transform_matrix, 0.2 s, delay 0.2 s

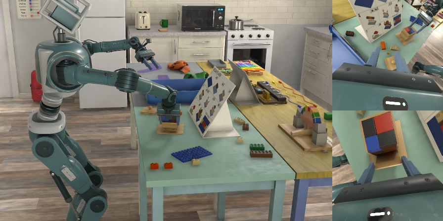R 525 -152 69, 15 49 -86, 95 -32 -1, 74. L 529 287 250, 42 -71 -56, -86 -51 0, 42. Base. Camera 82 -2049 797, 21 92 -32, 98 -22 1
right matrix: 0.277 0.949 0.152 0.525 0.811 -0.316 0.493 -0.152 0.516 -0.013 -0.857 0.069; gripper: 0.074
left matrix: 0.288 -0.862 0.418 0.529 -0.486 -0.508 -0.711 0.287 0.825 0.001 -0.565 0.250; gripper: 0.042
base: 0.000 0.000 0.000

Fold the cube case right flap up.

right matrix: 0.281 0.949 0.139 0.526 0.836 -0.314 0.451 -0.148 0.472 -0.010 -0.882 0.072; gripper: 0.073
left matrix: 0.288 -0.862 0.418 0.529 -0.486 -0.508 -0.711 0.288 0.825 0.001 -0.565 0.250
